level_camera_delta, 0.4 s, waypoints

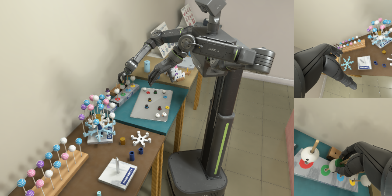R -185 934 1608, 0 100 0, -76 0 65, 23, tips 13 22 104, 20 58 105, 6 58 105, -9 36 47, -18 35 43. L 65 527 922, 0 100 0, 99 0 16, 81, tips 13 10 103, 18 -89 104, 3 -90 105, -11 -90 102, -24 -88 86. Base. Camera 1058, 0 56 83, 100 0 0

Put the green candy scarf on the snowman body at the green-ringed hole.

R500500500500500500498t500500500i500500500r500499500l500500500 L500500500
